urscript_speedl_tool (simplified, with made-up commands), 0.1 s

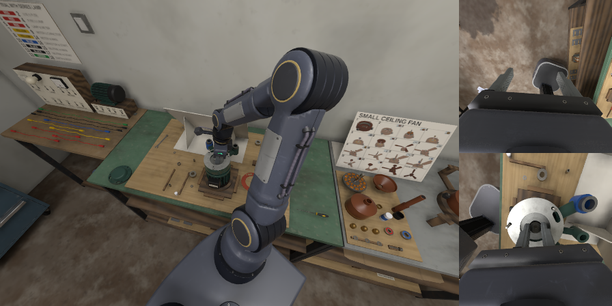R -51 586 434, -17 99 0, -2 0 100, 22. L -611 468 -44, 1 100 0, 48 -1 88, 92. Base. Head -46 52. Camera 792, 0 78 62, 100 0 0

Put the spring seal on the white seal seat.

right: speedl(in_tool([0.003, -0.002, 0.000, 0.00, 0.00, 0.00]), a=5)
right: rq_move(168)
left: speedl(in_tool([0.000, 0.000, 0.000, 0.00, 0.00, 0.00]), a=5)
left: rq_move(41)
set_base([0.000, 0.000, 0.00])
set_head([0.00, 0.00])
